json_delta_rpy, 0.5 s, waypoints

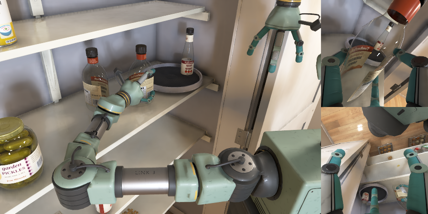R 312 32 262, 0 0 -100, 0 100 0, 142, tips 0 -82 147, 71 41 147, -71 41 147. L 525 404 97, 84 -55 0, -27 -41 87, 92, tips 0 57 147, 47 -27 147, -45 -23 147. Camera -354 451 509, 85 -10 -51, -11 -99 2

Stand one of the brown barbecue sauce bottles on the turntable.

{"right": {"position": {"x": 0.1, "y": 0.1, "z": 0.0}, "rotation": {"roll": 0.1, "pitch": -0.1, "yaw": 0.0}}, "left": {"position": {"x": 11.9, "y": -6.8, "z": 36.6}, "rotation": {"roll": -0.2, "pitch": -4.7, "yaw": 0.5}, "grip": 0.54, "thumb": {"thumb_x": 0.0, "thumb_y": -6.0, "thumb_z": 0.0}, "index": {"index_x": -13.4, "index_y": 9.2, "index_z": -1.0}, "middle": {"middle_x": 10.1, "middle_y": 0.9, "middle_z": -1.0}}}
